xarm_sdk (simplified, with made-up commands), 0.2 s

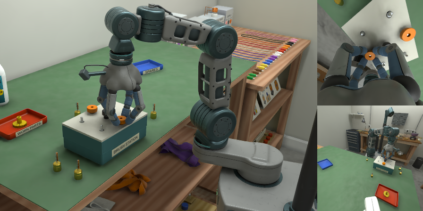R 464 193 1165, 0 0 -100, -13 -99 0, 29, tips 0 -24 156, 23 0 157, 0 24 158, -25 0 157. Base. Camera 150 1064 1653, 21 -87 -44, -97 -26 5
arm.set_servo_cartesian([463.9, 193.1, 1165.4, -179.9, 0.0, -7.7])
arm.set_gripper_position(155)
arm.move_thumb(0.0, -24.2, 156.4)
arm.move_index(23.0, 0.0, 156.8)
arm.move_middle(0.0, 24.0, 157.5)
arm.move_ring(-24.5, 0.0, 157.3)
base.move(0.0, 0.0, 0.0)

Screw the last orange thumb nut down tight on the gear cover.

arm.set_servo_cartesian([463.9, 192.9, 1165.3, -179.9, 0.1, -7.7])
arm.set_gripper_position(177)
arm.move_thumb(0.0, -26.8, 156.5)
arm.move_index(26.0, 0.0, 156.8)
arm.move_middle(0.0, 27.0, 157.5)
arm.move_ring(-26.5, 0.0, 157.4)
